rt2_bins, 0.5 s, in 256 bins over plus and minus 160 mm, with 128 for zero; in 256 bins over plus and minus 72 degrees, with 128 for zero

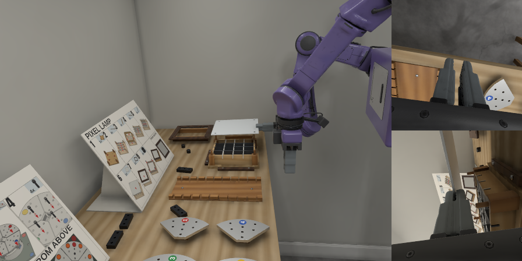R 531 -171 98, 99 16 0, 0 0 -100, 2. L 382 259 130, 0 0 -100, -17 99 0, 12. Base. Camera 348 1060 531, 34 -88 -33, -94 -33 -8

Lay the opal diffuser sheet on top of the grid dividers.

0 119 203 125 128 128 128 255 128 128 128 128 128 128 223 128 128 128
